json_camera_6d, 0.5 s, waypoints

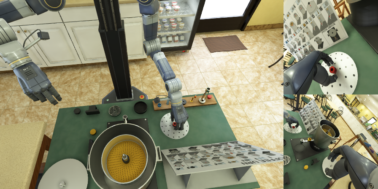R -324 5 547, 2 59 81, 66 60 -45, 28, tips 15 25 124, 23 69 126, 6 68 126, -10 40 66, -21 39 60. L 189 166 845, 2 59 81, -36 -75 55, 37, tips 15 -21 124, 24 -73 126, 7 -73 125, -10 -40 66, -21 -39 59. Base. Camera 807, -2 -59 -81
{"right": {"position": [-0.324, 0.005, 0.547], "rotation": [0.754, -0.540, 0.375, 0.657, 0.603, -0.452], "gripper": 0.028, "thumb": [0.015, 0.025, 0.124], "index": [0.023, 0.069, 0.126], "middle": [0.006, 0.068, 0.126], "ring": [-0.010, 0.040, 0.066], "little": [-0.021, 0.039, 0.060]}, "left": {"position": [0.189, 0.166, 0.845], "rotation": [-0.932, 0.302, -0.201, -0.362, -0.749, 0.555], "gripper": 0.037, "thumb": [0.015, -0.021, 0.124], "index": [0.024, -0.073, 0.126], "middle": [0.007, -0.073, 0.125], "ring": [-0.010, -0.040, 0.066], "little": [-0.021, -0.039, 0.059]}, "base": [0.000, 0.000, 0.000]}

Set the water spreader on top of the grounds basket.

{"right": {"position": [-0.325, 0.005, 0.547], "rotation": [0.754, -0.540, 0.375, 0.657, 0.603, -0.452], "gripper": 0.029, "thumb": [0.015, 0.025, 0.124], "index": [0.023, 0.069, 0.126], "middle": [0.006, 0.068, 0.126], "ring": [-0.010, 0.040, 0.066], "little": [-0.021, 0.039, 0.059]}, "left": {"position": [0.189, 0.168, 0.847], "rotation": [-0.932, 0.302, -0.201, -0.363, -0.748, 0.555], "gripper": 0.027, "thumb": [0.015, -0.026, 0.124], "index": [0.024, -0.067, 0.126], "middle": [0.007, -0.068, 0.125], "ring": [-0.010, -0.040, 0.065], "little": [-0.021, -0.039, 0.059]}, "base": [0.000, 0.000, 0.000]}
